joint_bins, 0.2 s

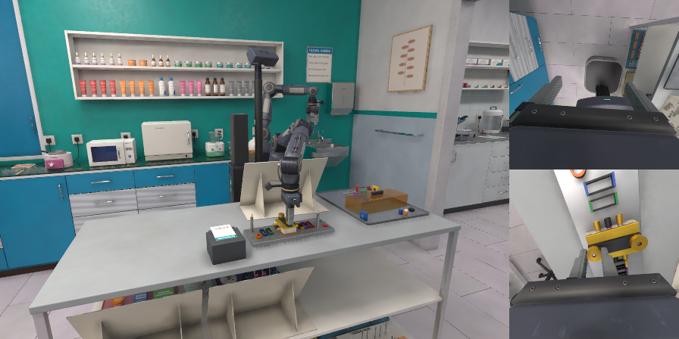R joints 96 53 -34 45 37 71 65, -126 -773 77, 0 0 -100, 12 99 0, 23. L joints -19 14 4 87 -19 87 26, 419 151 385, 0 0 -100, 0 -100 0, 110. Torso joints 574. Base. Camera -527 -1747 537, 25 94 -23, 97 -26 -1

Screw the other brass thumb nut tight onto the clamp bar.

128 128 128 128 128 128 128 79 128 128 128 128 128 128 128 255 128 128 128 128
